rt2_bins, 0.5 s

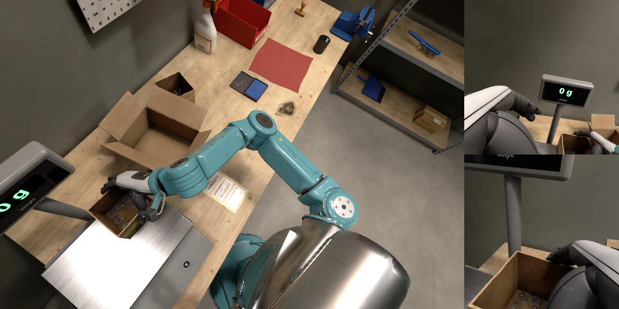R 554 46 1088, 4 58 -82, 100 -8 -1, 96, tips 15 -12 122, 22 110 122, 4 104 126. L 389 211 1355, 22 -72 -66, -94 -34 7, 96, tips 15 12 123, 21 -106 124, 4 -106 125. Camera 348 25 1678, 9 -40 -91, -84 -53 15

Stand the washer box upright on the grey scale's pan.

0 128 128 126 128 128 128 0 128 121 127 128 135 125 128 135 126 128 128 128 128 128 128 0 128 128 128 128 128 128 128 128 128
